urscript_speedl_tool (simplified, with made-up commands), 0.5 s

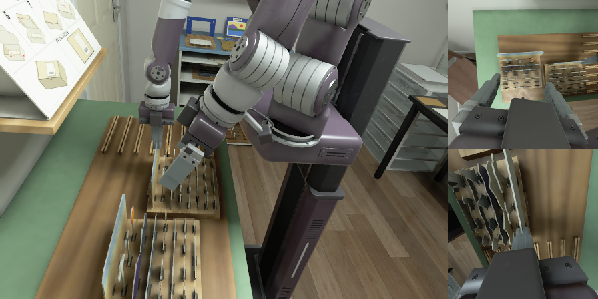R -131 532 740, 2 100 -9, -100 1 -9, 1. L -36 333 417, -45 89 7, 15 0 99, 94. Base. Camera 675, 8 58 81, 99 -13 0

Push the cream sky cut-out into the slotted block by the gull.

right: speedl(in_tool([-0.002, -0.001, 0.020, 0.00, 0.00, 0.00]), a=5)
right: rq_move(255)
left: speedl(in_tool([0.000, 0.000, 0.000, 0.00, 0.00, 0.00]), a=5)
left: rq_move(0)
set_base([0.000, 0.000, 0.000])
